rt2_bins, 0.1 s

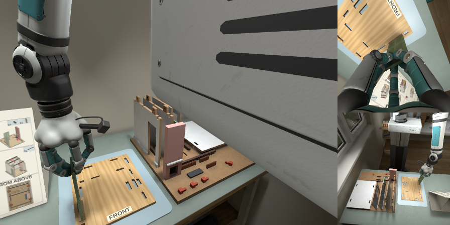R 467 298 176, 1 -7 -100, -7 99 -7, 13, tips 0 -10 146, 11 -5 148, 9 14 146, -9 14 146, -11 -5 148. Base. Camera 58 258 469, 82 -45 -36, -46 -89 5

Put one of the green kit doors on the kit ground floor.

0 129 128 127 128 128 128 255 128 128 128 128 128 128 128 128 128 128 128 128 128 128 128 128 128 128
